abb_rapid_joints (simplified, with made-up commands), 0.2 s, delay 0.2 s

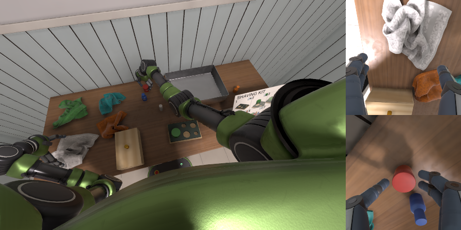R joints -15 43 45 26 -56 137, 732 -3 47, 0 0 -100, -64 -77 -1, 54, tips 0 -35 145, 12 36 146, -12 36 146. L joints 52 4 127 33 -103 139, 369 489 164, 0 0 -100, 100 -8 0, 126, tips 0 75 145, 12 -74 147, -12 -74 147. Torso joints 676. Base. Camera 93 -17 810, 41 -13 -90, -31 -95 0
T_ROB_R: MoveAbsJ [-15.0,42.9,45.4,26.4,-56.3,136.5], v10, fine, tool0;
T_ROB_R: g_MoveTo 54.1;
T_ROB_R: Set_thumb [0.0,-35.5,145.0];
T_ROB_R: Set_index [11.5,35.8,146.2];
T_ROB_R: Set_middle [-11.5,35.6,146.4];
T_ROB_L: MoveAbsJ [51.7,3.7,126.5,33.3,-102.9,139.2], v10, fine, tool0;
T_ROB_L: g_MoveTo 126.1;
T_ROB_L: Set_thumb [0.0,75.2,145.4];
T_ROB_L: Set_index [11.5,-74.1,146.5];
T_ROB_L: Set_middle [-11.5,-74.1,146.5];
Set_torso [676.2];
Set_base [0.0,0.0,0.0];

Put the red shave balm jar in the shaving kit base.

T_ROB_R: MoveAbsJ [-15.1,43.0,44.4,26.6,-55.4,136.1], v20, fine, tool0;
T_ROB_R: g_MoveTo 56.2;
T_ROB_R: Set_thumb [0.0,-37.4,144.9];
T_ROB_R: Set_index [11.5,35.8,147.1];
T_ROB_R: Set_middle [-11.5,36.4,146.3];
